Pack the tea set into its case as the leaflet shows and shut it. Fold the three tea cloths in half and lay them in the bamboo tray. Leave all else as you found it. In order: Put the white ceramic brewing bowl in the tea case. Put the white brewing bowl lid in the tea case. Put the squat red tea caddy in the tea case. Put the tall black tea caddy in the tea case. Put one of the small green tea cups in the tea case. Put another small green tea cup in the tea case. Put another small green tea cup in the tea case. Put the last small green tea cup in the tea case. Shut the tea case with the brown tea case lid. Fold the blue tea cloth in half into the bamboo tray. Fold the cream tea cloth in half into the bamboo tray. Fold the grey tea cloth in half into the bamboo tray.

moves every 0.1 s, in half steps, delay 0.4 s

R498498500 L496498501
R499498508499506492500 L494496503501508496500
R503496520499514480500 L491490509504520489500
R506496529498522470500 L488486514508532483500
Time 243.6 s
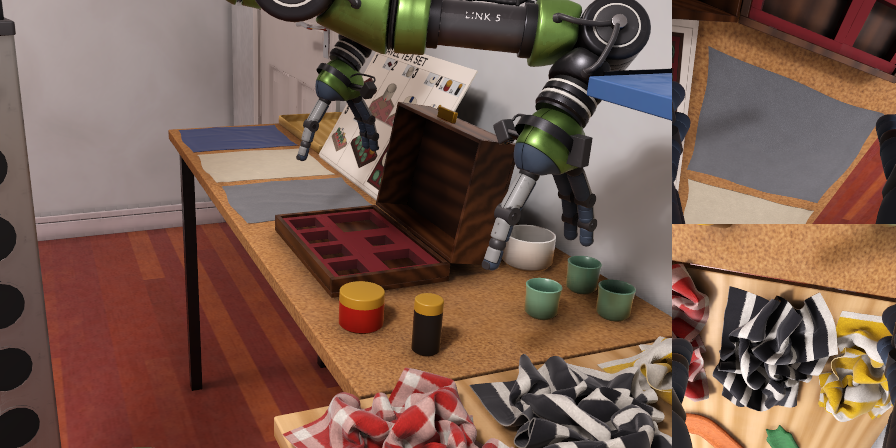C521 R558581449500600500581500558126t500425646i512574647m488574647e488511471 L502589578500600500419500442126t500575645i512426647m488426647e436504575

R507494535497528464500 L484482518509538478500
R507494537496530462500 L483480521511542478500
R507494537498530462500 L483480521511542478500
R509494537499534466500 L481480523511542478500
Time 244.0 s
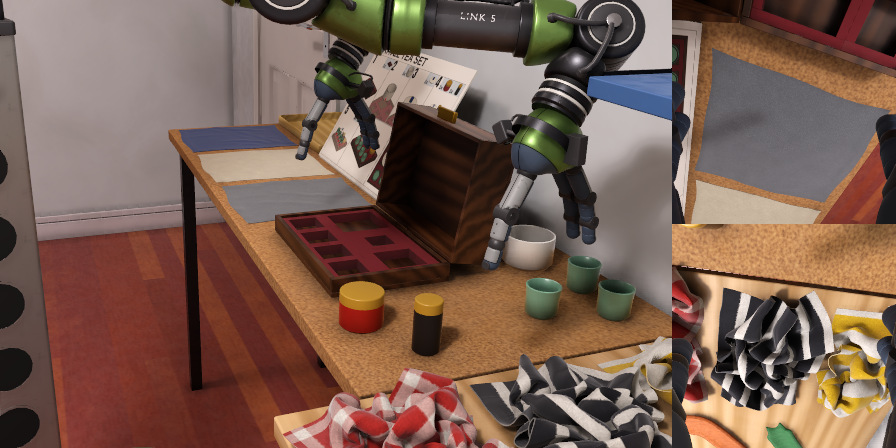C521 R559581451506600500584496555126t500425646i512574647m488574647e486511472 L502588579503600501415503447126t500575645i512426647m488426647e434505575

R512494539500538474500 L481480523511542478500
R511492537501542482500 L479478525511542478500
R511488537502546488500 L479478525511542478500
R509486537503546490500 L478478528511540478500
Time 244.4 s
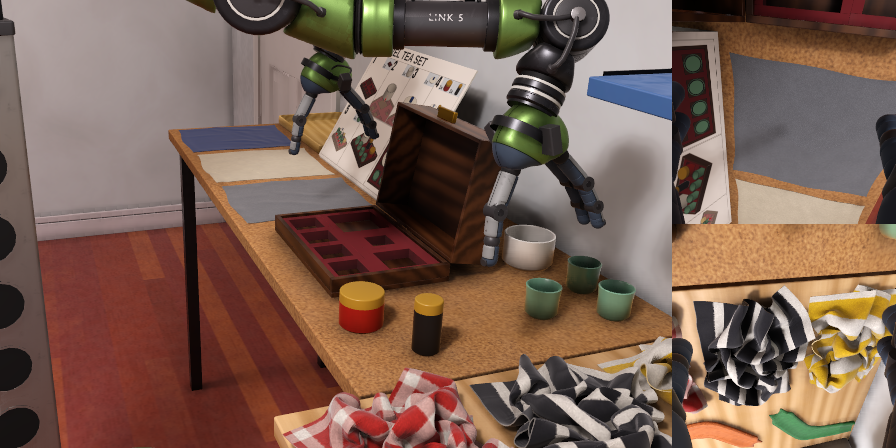C521 R561580456525597495589479541126t500425646i512574647m488574647e478515474 L500585582516599505407516467126t500575645i512426647m488426647e424510573

R509484537503548490500 L478478528511540478500
R509482537503548490500 L476476530512542482500
R509480537504548489500 L474474532510544488500
R509480537504548489500 L473472534511546494500
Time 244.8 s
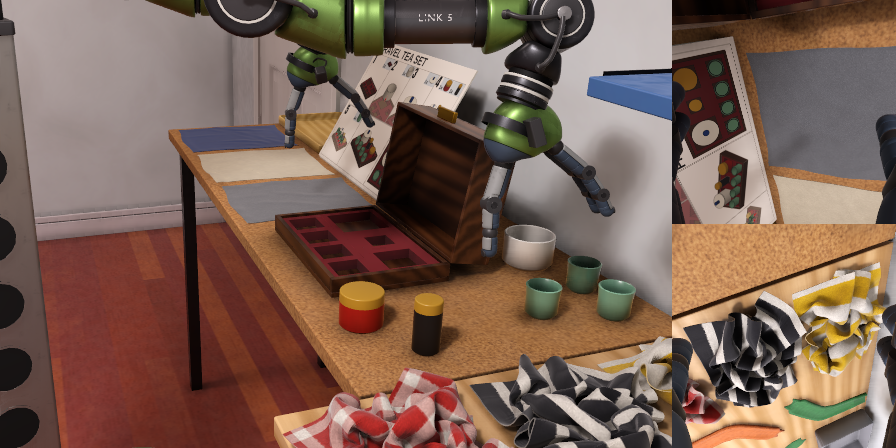C521 R563580461533594490593470522126t500425646i512574647m488574647e475516476 L498583586527596505405527488126t500575645i512426647m488426647e414514572

R509478537504548489500 L471470539510546499500
R509478537504548489500 L470468541510548501500
R511476537504548489500 L466468543510548501500
R510478539505546491500 L462468542510548501500
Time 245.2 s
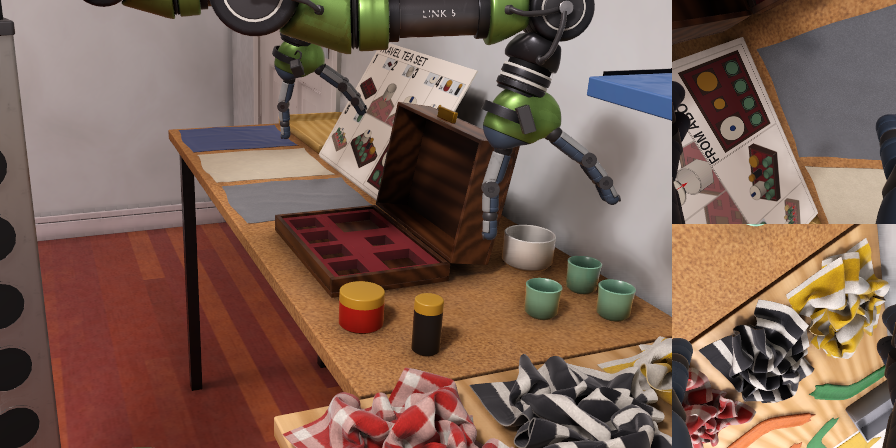C521 R565577468535592481593464494126t500425646i512574647m488574647e476515477 L494578591538592502408537515126t500575645i512426647m488426647e405517571

R510478539503548492500 L462466542510546501500
R510476539505548493500 L462466542510546501500
R512476541508548497500 L462464544512546498500
R516474540512546498500 L462464544512548500500
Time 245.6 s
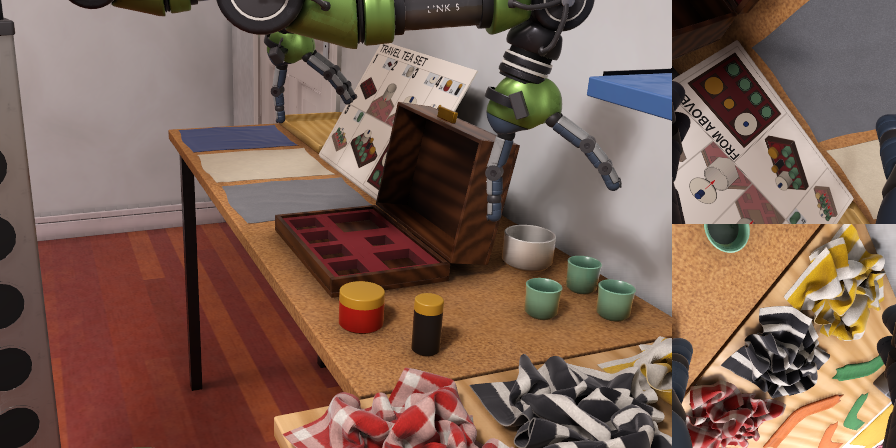C521 R567574473534591475587459472126t500425646i512574647m488574647e477515478 L490574596538592498415536537126t500575645i512426647m488426647e400518571

R516472542514546502500 L460462542512546500500
R516470542516546502500 L461462540514546502500
R519468544517546504500 L459460540519544503500
R517468544517546504500 L459458540523542505500
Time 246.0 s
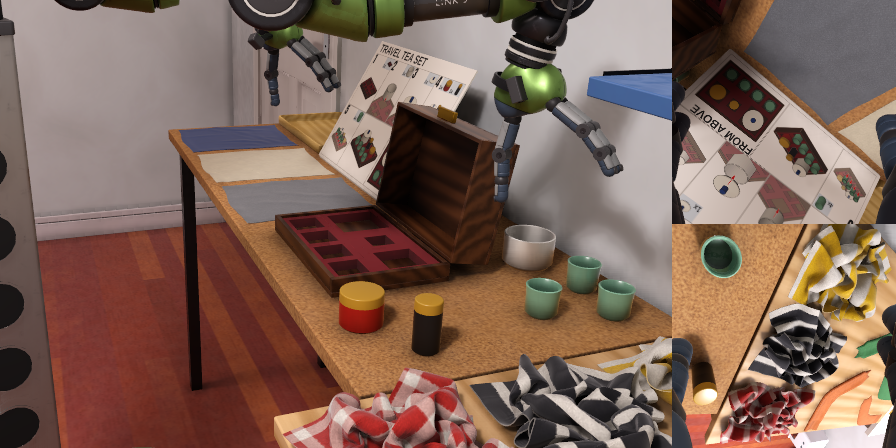C521 R569570479530590468575457449126t500425646i512574647m488574647e479514480 L485569603537593493427534560126t500575645i512426647m488426647e394519570

R517466544517546504500 L457456541523542507500
R517468544517546504500 L457454541525542504500
R517468546517546504500 L455454539523542505500
R515472546517546504500 L455454537523540505500
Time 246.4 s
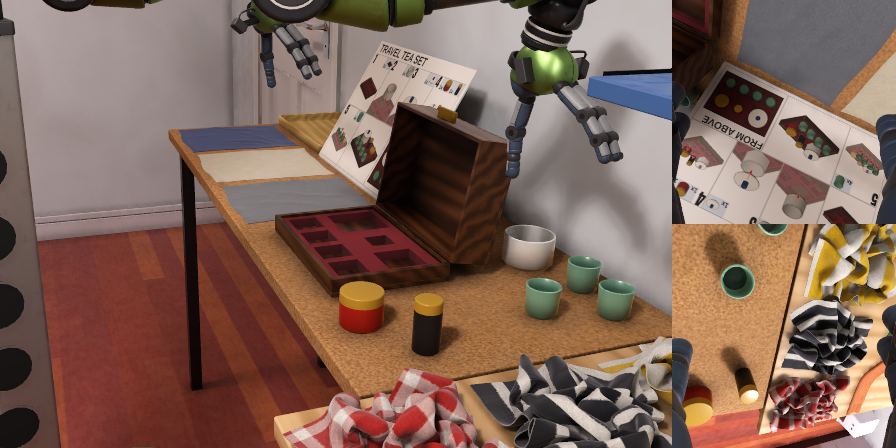C521 R572566486520593470558464427126t500425646i512574647m488574647e485512481 L478562610534594491447527581126t500575645i512426647m488426647e390519569

R515474546515546504500 L455454537523540505500
R513478547516546502500 L458456532521536505500
R513480547516546500500 L464462530519532505500
R511482547516546498500 L473472522515524504500
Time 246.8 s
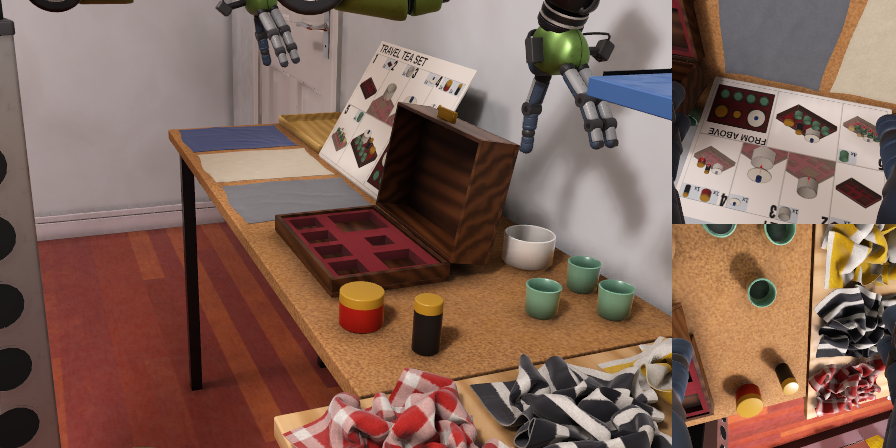C521 R575561494510596474537472412126t500425646i512574647m488574647e490510482 L471555617529595496467514593126t500575645i512426647m488426647e385520567

R509484547516546498500 L482482513
R507486549516546498500
R508486551518546497500
R508488551518546497500
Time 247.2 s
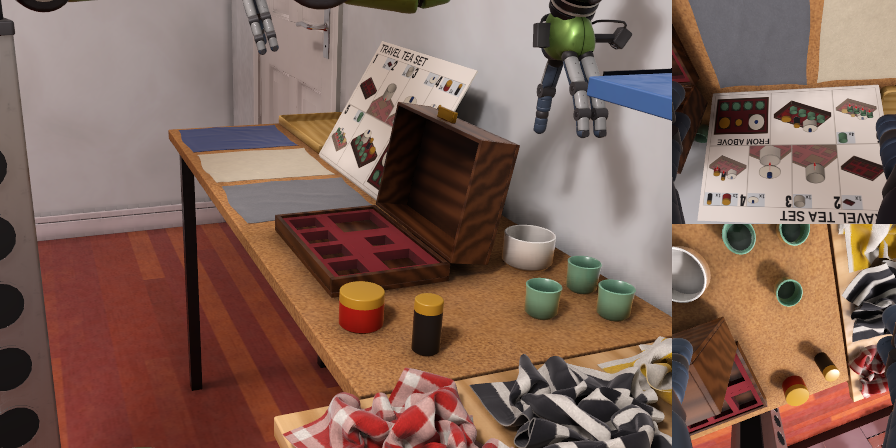C521 R577558501503598481514480403126t500425646i512574647m488574647e493508483 L465548622526596501486503599126t500575645i512426647m488426647e380520565

R506488552518546497500
R503490550516544498500
R503492550516542496500
R502494538512534496500
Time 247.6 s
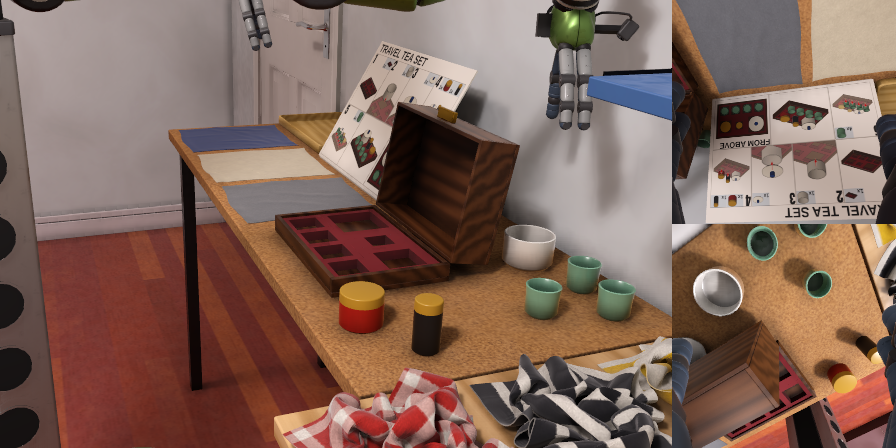C521 R579556510500599489488489401126t500425646i512574647m488574647e492508484 L464547623526597502490500600126t500575645i512426647m488426647e379519564

hold
R499496510
hold
hold
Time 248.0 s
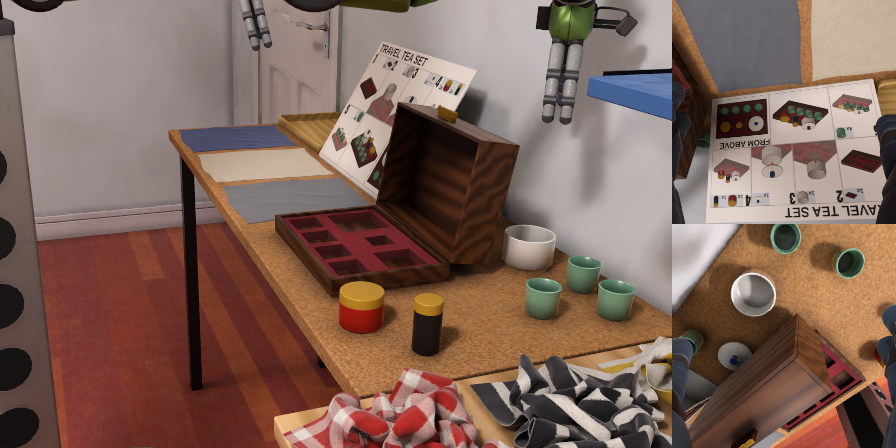C521 R580555518500600498465498406126t500425646i512574647m488574647e490509485 L464547623526597502490500599126t500575645i512426647m488426647e379519564

hold
hold
hold
R496498499
hold
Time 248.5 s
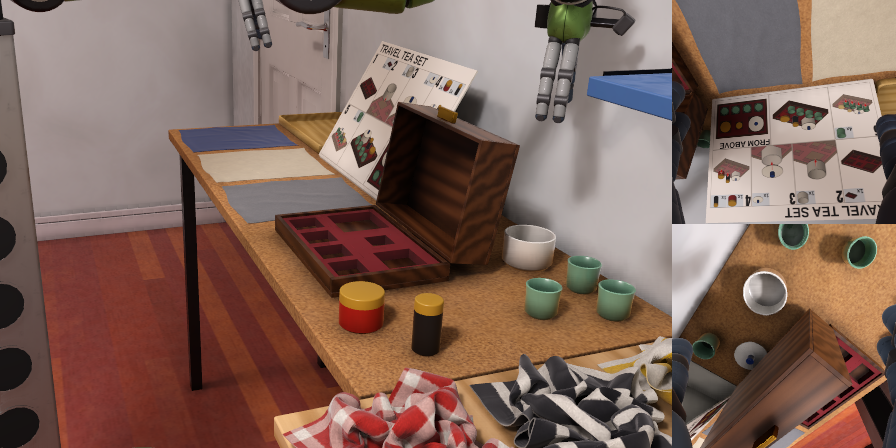C521 R580554520500600500459500409126t500425646i512574647m488574647e489510486 L464547623526597502490500599126t500575645i512426647m488426647e379519564

R496498499 L496498499
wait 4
R496502501 L498504500
R496512501e502514502 L498514500e502514500
R496528501e502530502 L498530500e502532500
R498546500e502546502 L498546500e500546500
R498560500e502552500 L498560500e498554498
R498564500e502554500 L498564500e498556498
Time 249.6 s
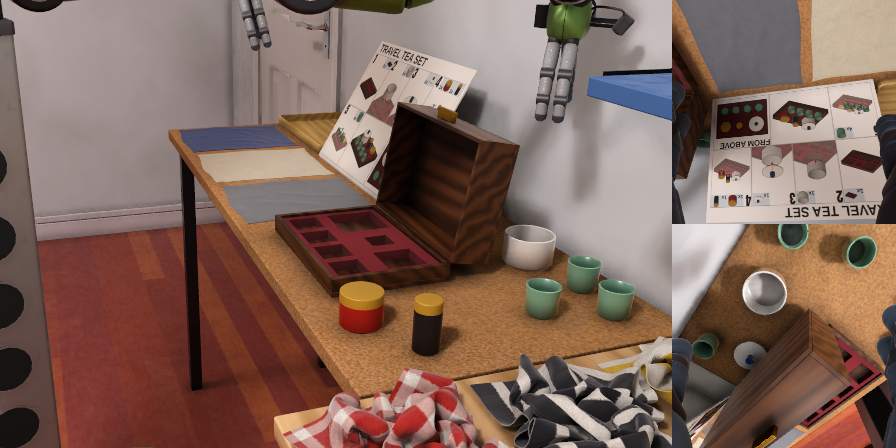C521 R580554520500600500459500409126t500425646i512574647m488574647e489510486 L463547623526597502490500599126t500575645i512426647m488426647e379519564

R498560498e502554500 L498562500e498556500
R498556498e502554500 L498556500e500556500
R498554498e502554500 L498554498e500556500
R498552500e502554500 L498554498e500556500
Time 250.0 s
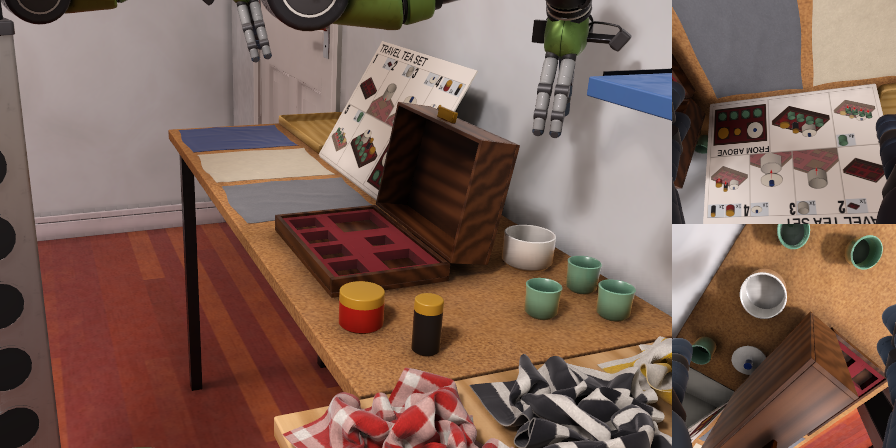C521 R580561520500600500459500409126t500425646i512574647m488574647e488516486 L463553623526597502490500599126t500575645i512426647m488426647e378525564

R498552500e502554502 L498552498e502556500
R498552500e502554502 L498552500e502556500
R498552500e502554500 L498554500e502556500
R498552498e502554500 L498554500e502556500
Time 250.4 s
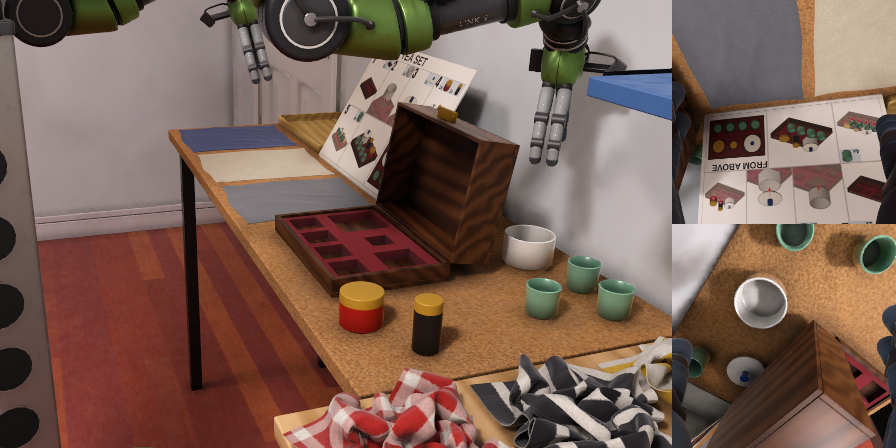C521 R580570520500600500459500409126t500425646i512574647m488574647e488525486 L463562623526597502490500599126t500575645i512426647m488426647e378534564

R498548498e502554500 L498550500e502556502
R498538498e504554501 L498540500e505556503
R498524500
R498510500
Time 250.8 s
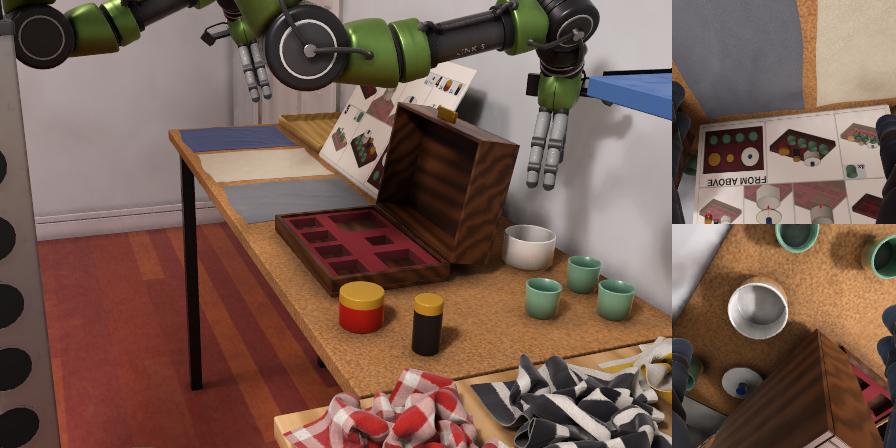C521 R580579520500600500459500409126t500425646i512574647m488574647e488533486 L463572623526597502490500599126t500575645i512426647m488426647e378543564

hold
hold
L496502499
hold
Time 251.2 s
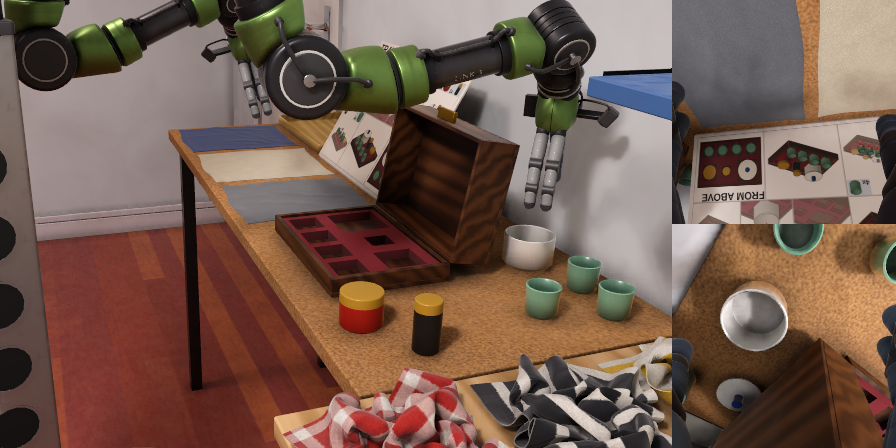C521 R580586520500600500459500409126t500425646i512574647m488574647e489542486 L463579623526597502490500599126t500575645i512426647m488426647e379551564

hold
R497504508500498500500t500503500i500497500m500497500
R496512517500496500500t500512500i500489500m500489500
R496518525500492500500i500488500m500488500
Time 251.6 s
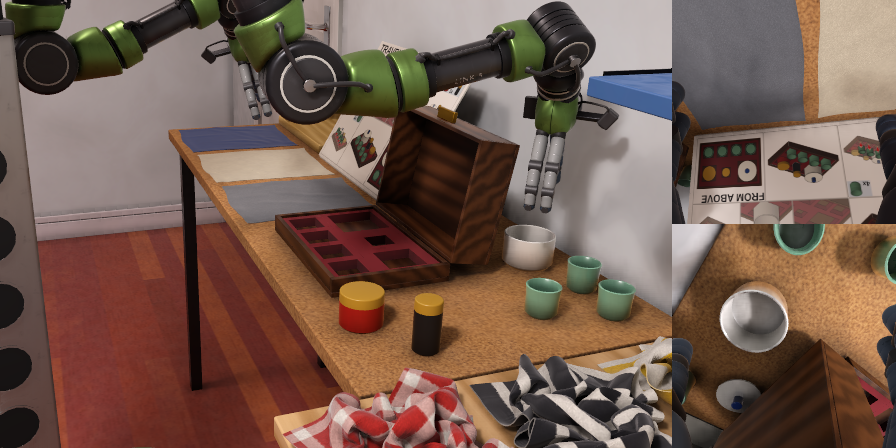C521 R580587520500600500459500409126t500425646i512574647m488574647e489542486 L463579623526597502490500599126t500575645i512426647m488426647e379552564

R496522527500492500500t500502500i500499500m500499500
R496526527500490500500t500513502i500491502m500491502
R496528527502490500500t500503500i500498500m500498500
R496532527502490500500t500514501i500488501m500488501
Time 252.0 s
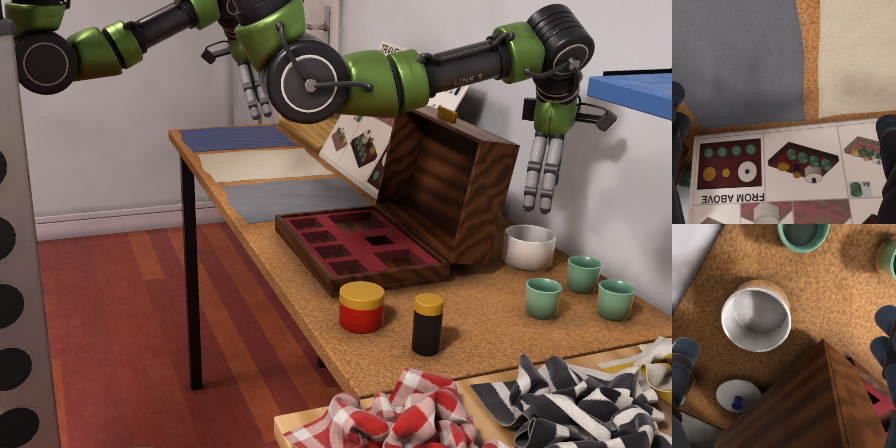C521 R580588521500600500460500408116t500433646i512566647m488566647e489542486 L463579623526597502490500599126t500575645i512426647m488426647e379552564

R495534523502488500500t500523500i500482501m500482501
R495536519500488500500t500500499i500501499m500501499
R496536515500490500500t500488498i500508498m500508498
R496538511500492500500
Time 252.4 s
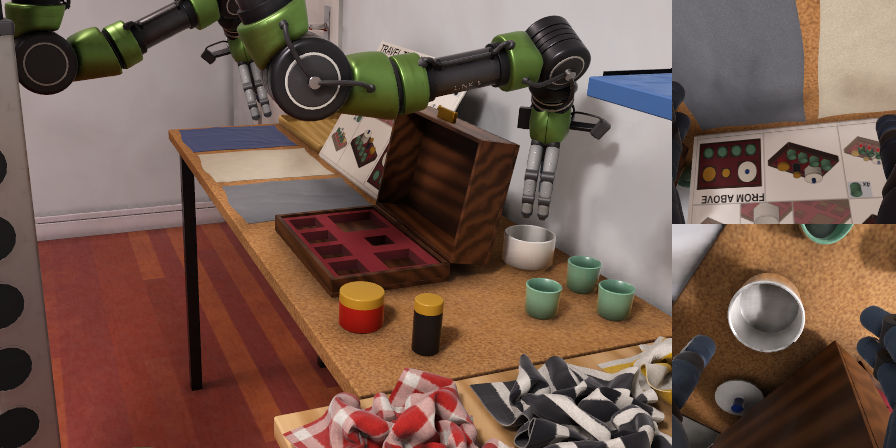C521 R579592526500600500465500406101t500441647i512559648m488559648e489542488 L463579623526597502490500599126t500575645i512426647m488426647e379552564

R495540509500494500500i500506499m500506499
R497540507500494500500
R497538507
R499534504500496500500
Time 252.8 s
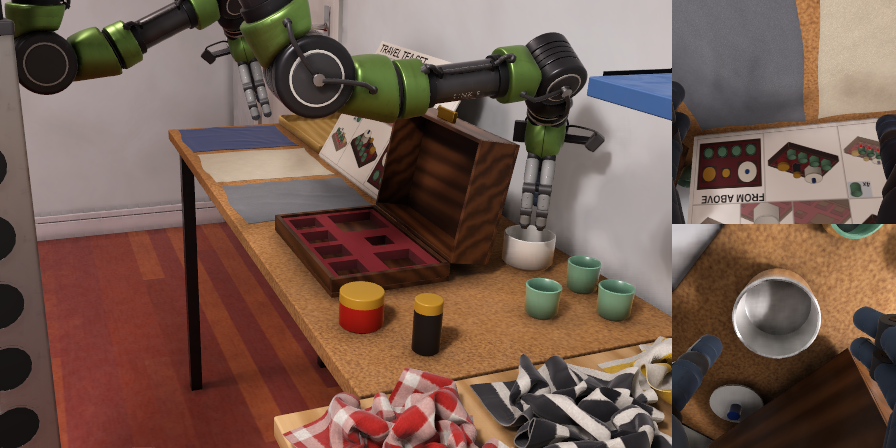C521 R579598529500600500471500404097t500443646i512557647m488557647e490541489 L463579623526597502490500599126t500575645i512426647m488426647e379552564

R498530502
R498526500
R496520501502498500500
R496514501
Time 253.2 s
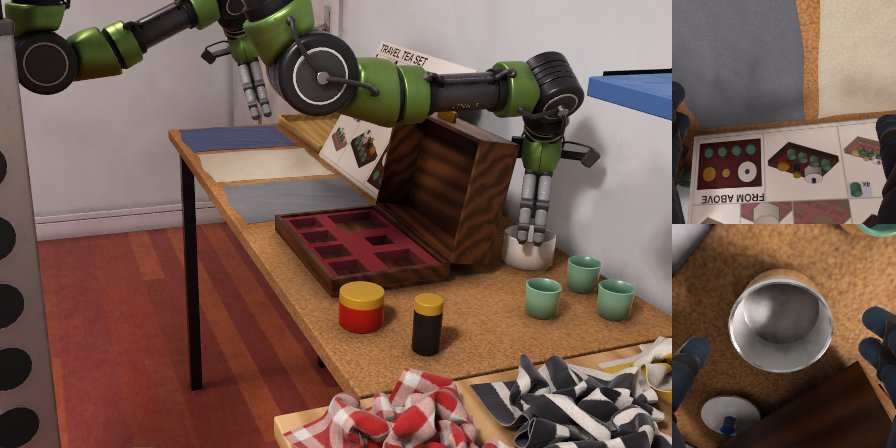C521 R579605530499600500473500404105t500439646i512561647m488561647e491541489 L463579623526597502490500599126t500575645i512426647m488426647e379552564

hold
R498502498
hold
hold
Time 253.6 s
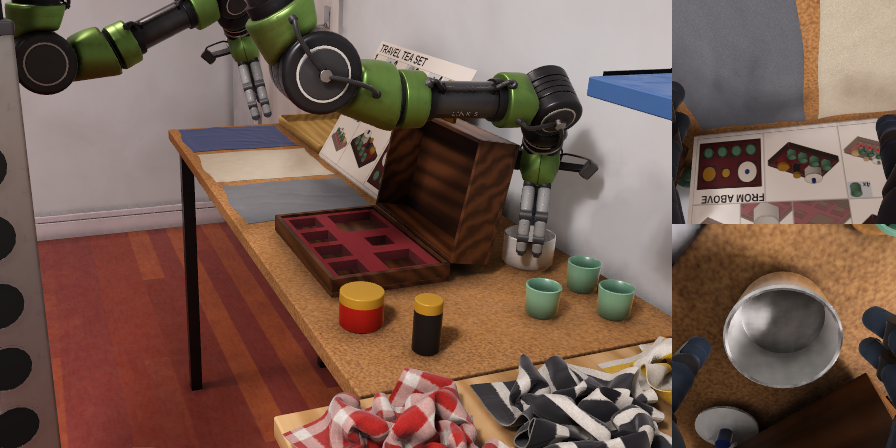C521 R579609530499600500475500403105t500439646i512561647m488561647e492540490 L463579623526597502490500599126t500575645i512426647m488426647e379552564

hold
R498502500t500504500i500497500m500497500
R498504500i500496500m500496500
R498506500t500505500i500496500m500496500
R498506500t500505500i500496500m500496500
Rt500505500i500496500m500496500
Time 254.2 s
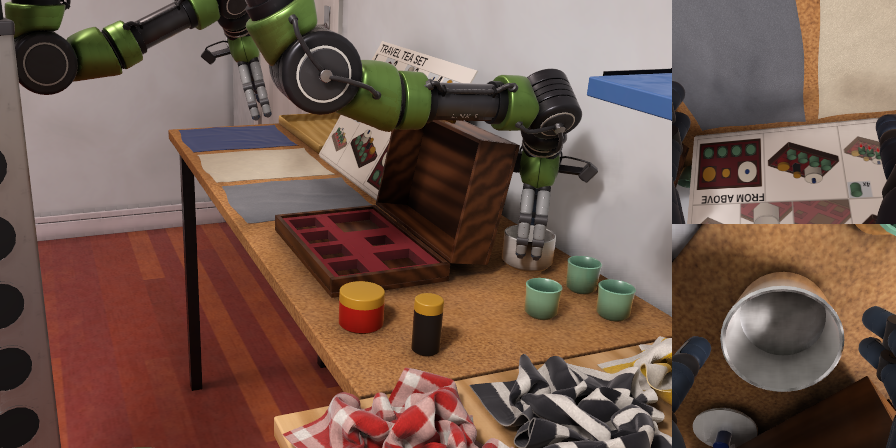C521 R579610530499600501475501403105t500439646i512561647m488561647e492540490 L463579623526597502490500599126t500575645i512426647m488426647e379552564

R498502500t500505500i500496500m500496500
Rt500505500i500496500m500496500
Rt500505500i500496500m500496500
Rt500505500i500495500m500495500
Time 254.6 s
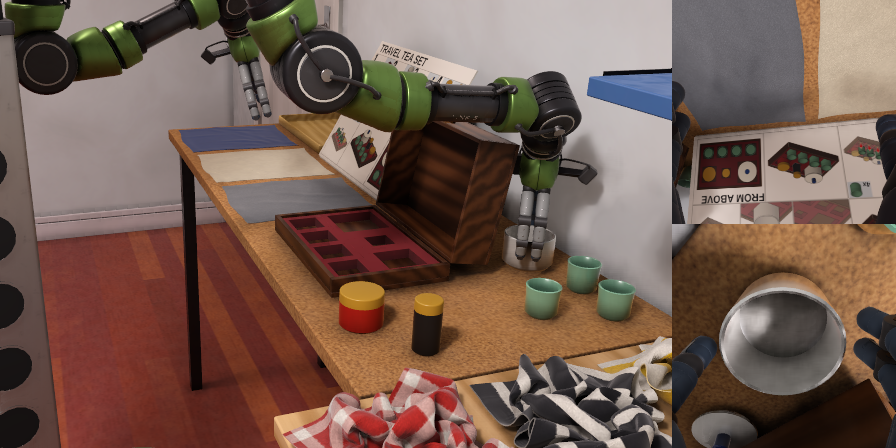C521 R579611530499600501475501403095t500444646i512556647m488556647e493540490 L463579623526597502490500599126t500575645i512426647m488426647e379552564

Rt500505500i500495500m500495500
Rt500505500i500495500m500495500
Rt500499500i500495500m500495500
R498498498t500498500i500495500m500495500
Rt500501500i500500499m500500499
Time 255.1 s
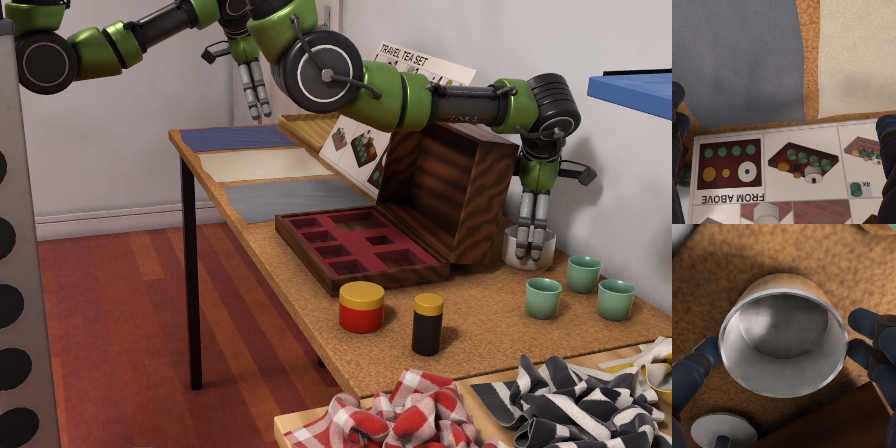C521 R579611530499600501475501403082t500452646i512550647m488550647e493540490 L463579623526597502490500599126t500575645i512426647m488426647e379552564

Rt500510500i500497500m500497500
Rt500517499i500493500m500493500
Rt500519498i500488500m500487500
Ri500486499m500486499
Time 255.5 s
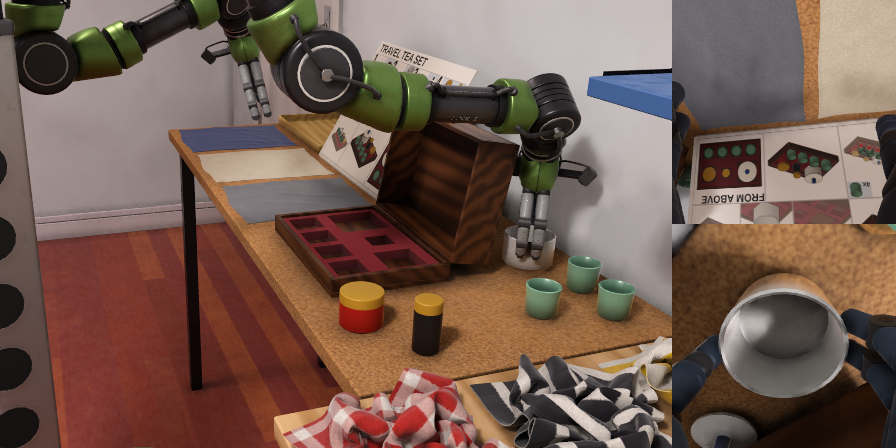C521 R579611530499600501475501403076t500452646i512545647m488545647e493540490 L463579623526597502490500599126t500575645i512426647m488426647e379552564

Rt500517498i500484499m500484499
hold
R498496500
R498488500
R500476498
R501458496
R503444492
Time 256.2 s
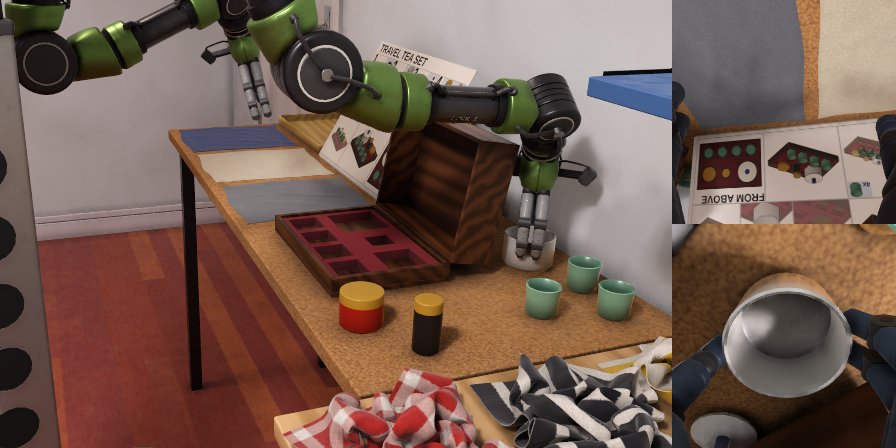C521 R579611530499600501475500403072t500457646i512546646m488545647e493540490 L463579623526597502490500599126t500575645i512426647m488426647e379552564

R503432479
R507424465
R508424444
R510430428
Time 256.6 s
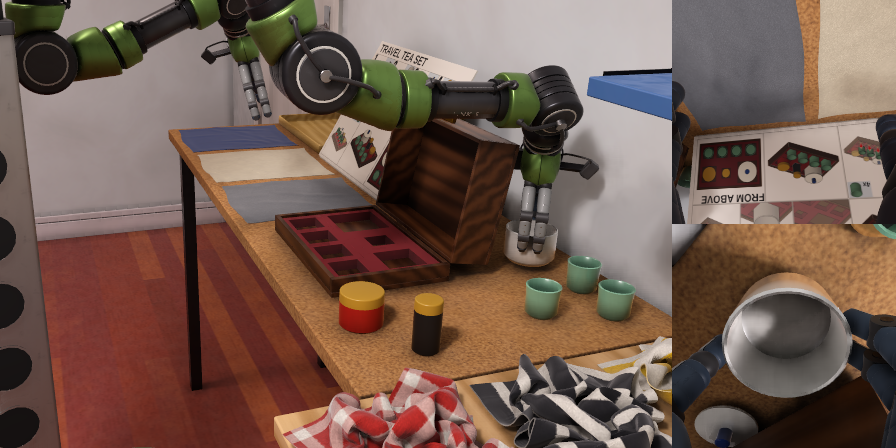C521 R579608530500600501475501403072t500457646i512546646m488545647e492540489 L463579623526597502490500599126t500575645i512426647m488426647e379552564

R506440414
R500450405
R484462401
R464472404498500500500
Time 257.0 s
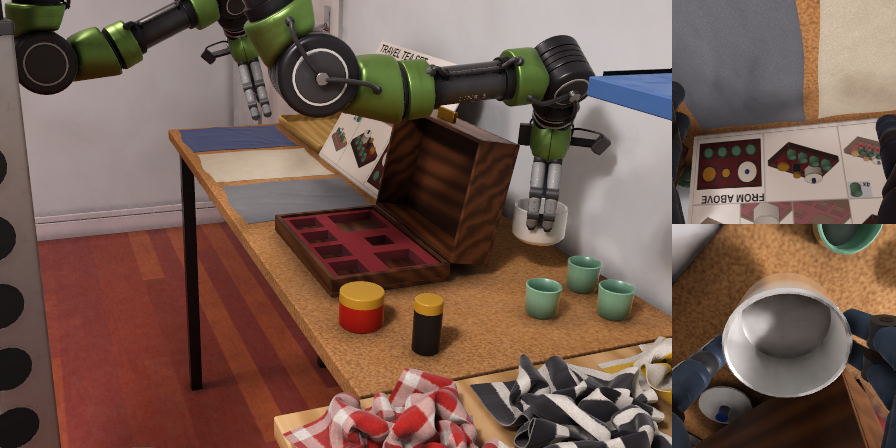C521 R580596524500600501475501403072t500457646i512546646m488545647e492541488 L463579623526597502490500599126t500575645i512426647m488426647e379552564

R445482411
R431488417
R419492427
R410494438
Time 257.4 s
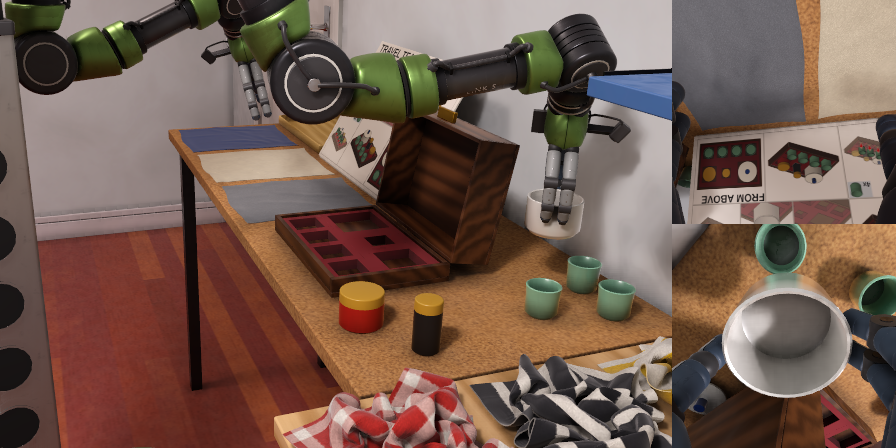C521 R580589509500600501475501403072t500457646i512546646m488545647e491541483 L463579623526597502490500599126t500575645i512426647m488426647e379552564

R402496454
R397496471
R391496488
R389496502
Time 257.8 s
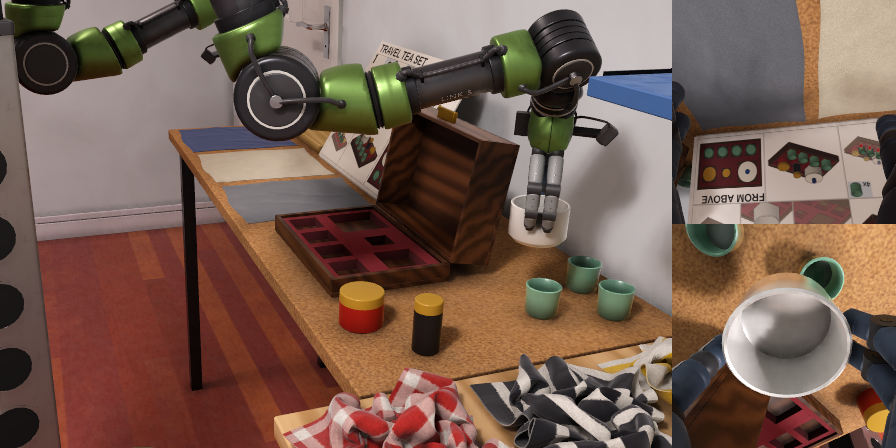C521 R570587496500600500475500403072t500457646i512546646m488545647e482546478 L463579623526597502490500599126t500575645i512426647m488426647e379552564

R391498516
R395498529
R406498548
R416500565
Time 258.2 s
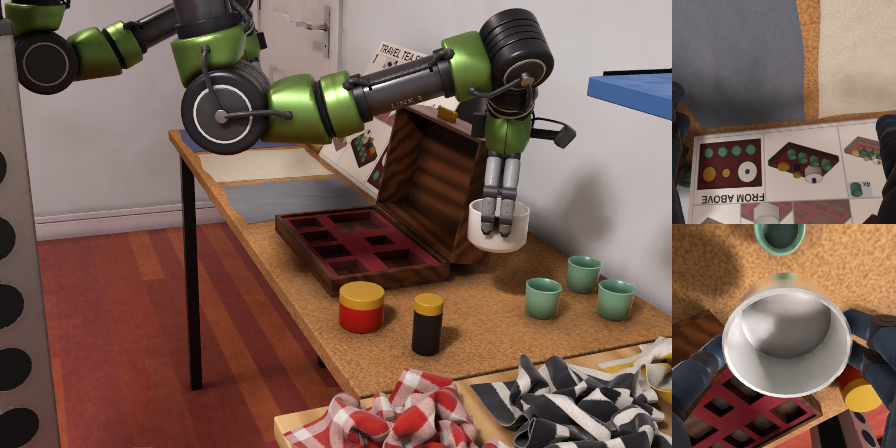C521 R554587491500600500475500403072t500457646i512546646m488545647e467550477 L463579623526597502490500599126t500575645i512426647m488426647e379552564

R427502579
R436504588
R441504592
R445506593
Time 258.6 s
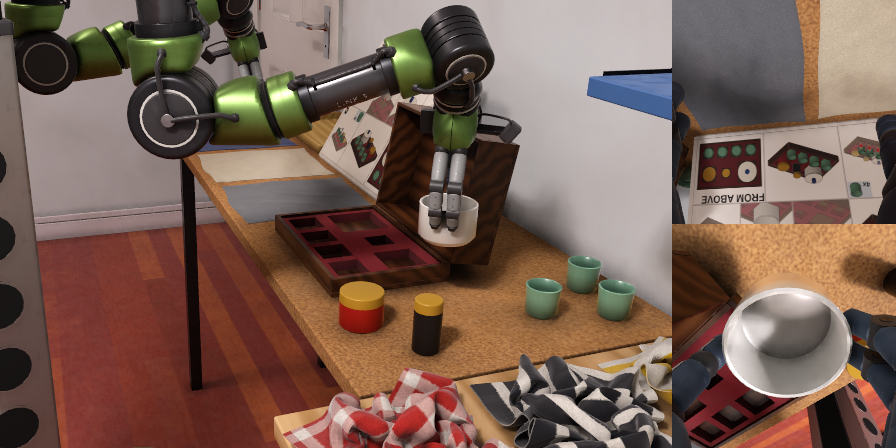C521 R539587495500600500475500403072t500457646i512546646m488545647e451552477 L463579623526597502490500599126t500575645i512426647m488426647e379552564

R447506597
R452508598
R454510600
R456514599
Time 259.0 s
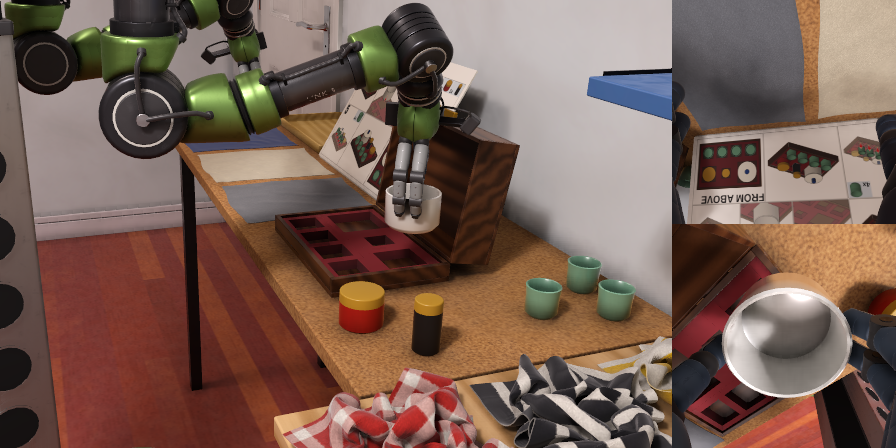C521 R528588510500600500475499403072t500457646i512546646m488545647e442552476 L463579623526597502490500599126t500575645i512426647m488426647e379552564

R460518601
R464522600
R470526597
R471532591
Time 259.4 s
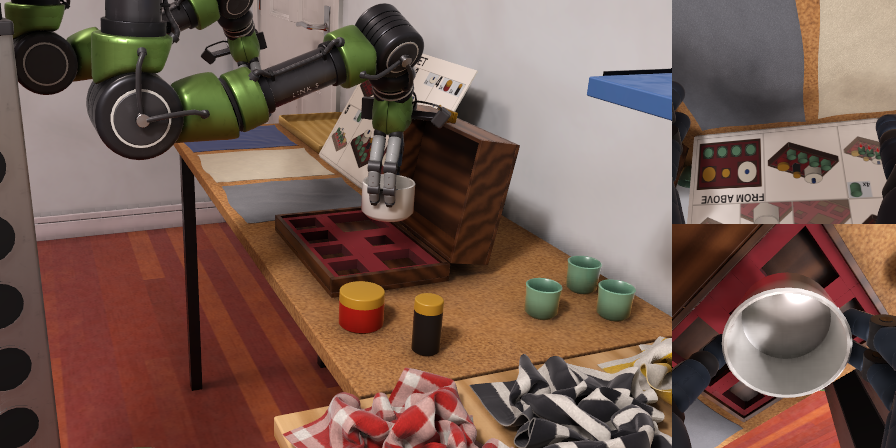C521 R520589526499600499475499403072t500457646i512546646m488545647e439552473 L463579623526597502490500599126t500575645i512426647m488426647e379552564

R476532584
R480530574
R485526563
R489520552
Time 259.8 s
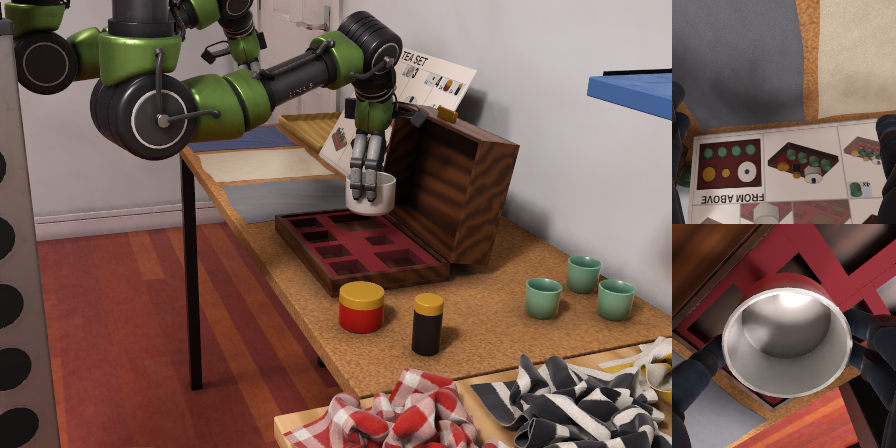C521 R515593542499600499475499403072t500457646i512546646m488545647e442552473 L463579623526597502490500599126t500575645i512426647m488426647e379552564

R493514533
hold
hold
hold
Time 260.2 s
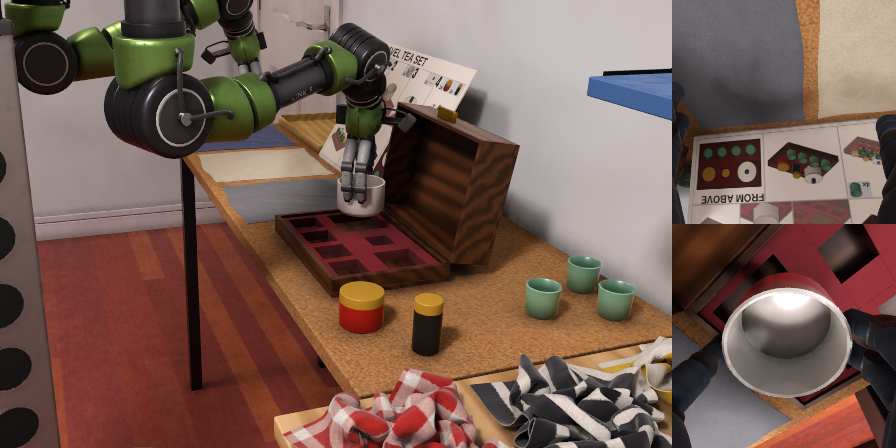C521 R512598553499600500475499403072t500457646i512546646m488545647e446552476 L463579623526597502490500599126t500575645i512426647m488426647e379552564

hold
hold
hold
hold
R500498498
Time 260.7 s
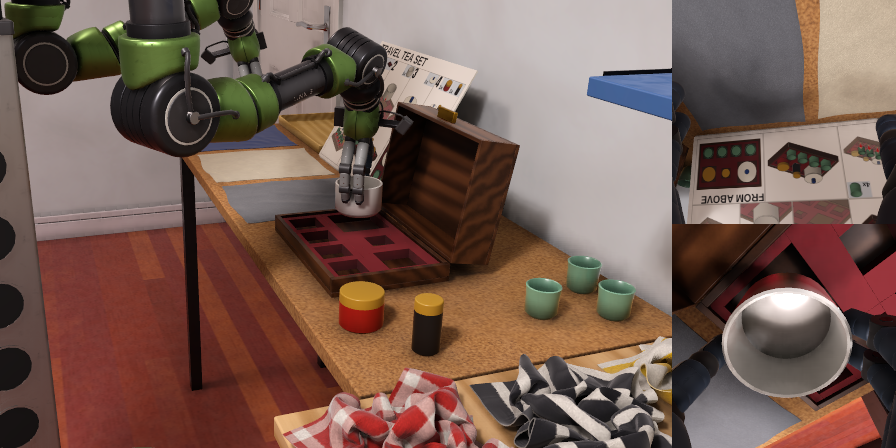C521 R511600557499600500475500403072t500457646i512546646m488545647e448552477 L463579623526597502490500599126t500575645i512426647m488426647e379552564

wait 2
R500504498
R500510500
R498514500
R498516498
R498516498
R498516498
R500516498500500498500
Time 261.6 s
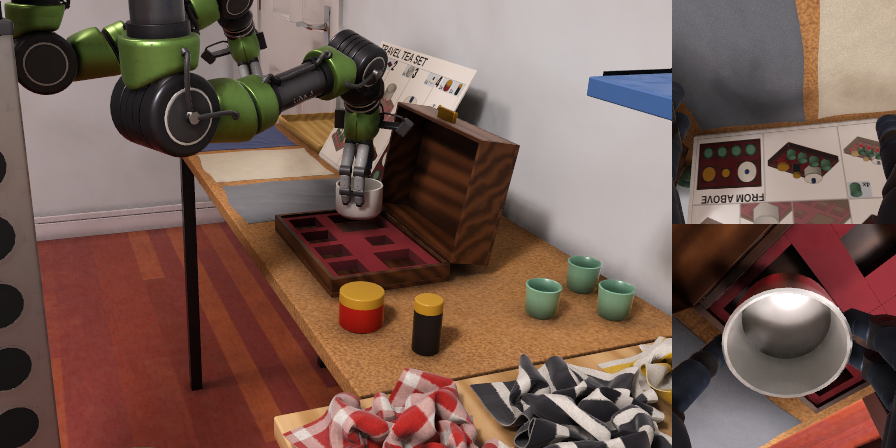C521 R511601557499600500475500403072t500457646i512546646m488545647e448552477 L463579623526597502490500599126t500575645i512426647m488426647e379552564

R498516498
R498516498
R498516500
R500516500
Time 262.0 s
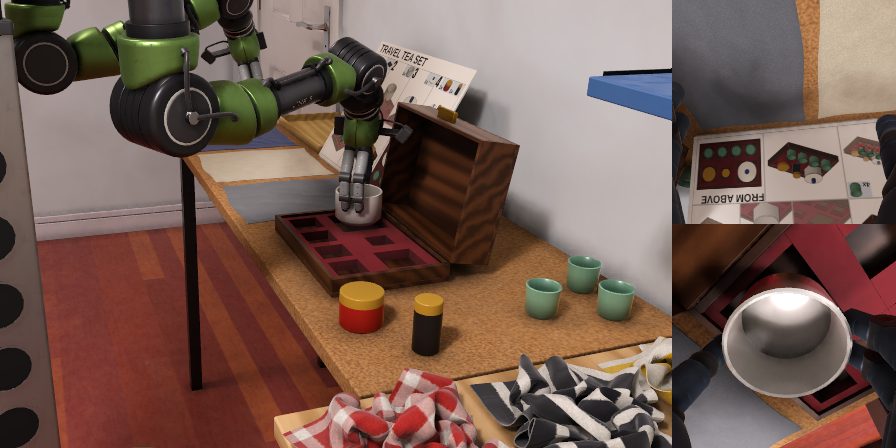C521 R511604557499600500475500403072t500457646i512546646m488545647e448552477 L463579623526597502490500599126t500575645i512426647m488426647e379552564

R500514498
hold
hold
hold
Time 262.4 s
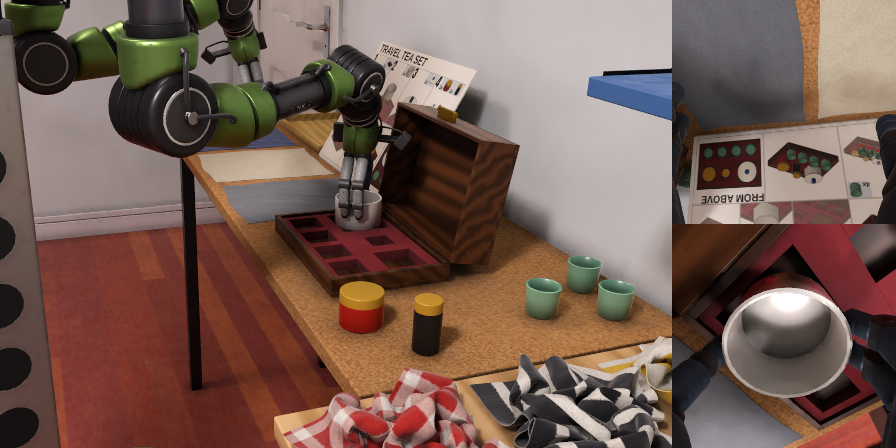C521 R511606557500600500475500403072t500457646i512546646m488545647e448552477 L463579623526597502490500599126t500575645i512426647m488426647e379552564

hold
R498500500t500513498i500488499m500488499
Rt500504500i500496500m500496500
Rt500499500i500501500m500501500
Rt500498500i500502500m500502500
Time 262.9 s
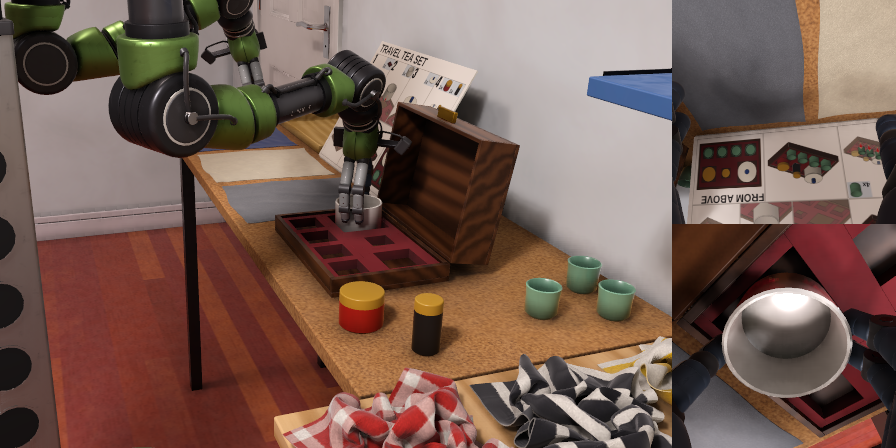C521 R511608556500600500475500403072t500457646i512546646m488545647e448552477 L463579623526597502490500599126t500575645i512426647m488426647e379552564

Rt500497500i500503500m500503500
Rt500496500i500504500m500504500
Rt500487500i500511500m500512500
Rt500488500i500509500m500510500
hold
Rm500502500
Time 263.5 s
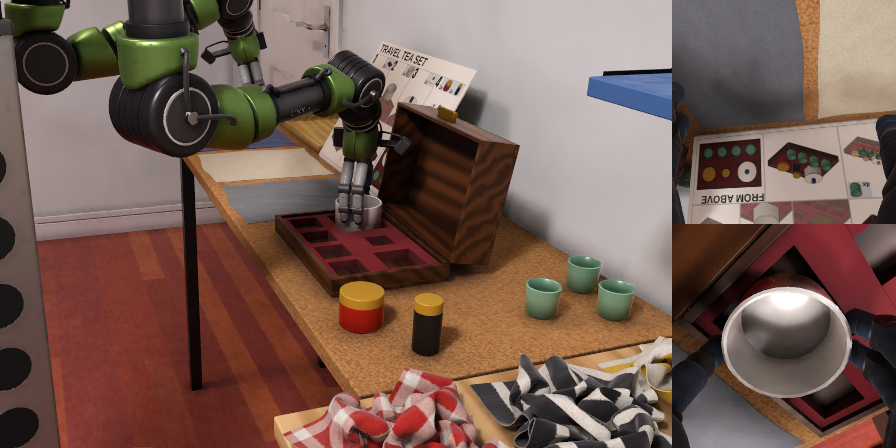C521 R511608557500600500475500403077t500454645i512548646m488547647e448552477 L463579623526597502490500599126t500575645i512426647m488426647e379552564

hold
hold
R498486498
R497474496
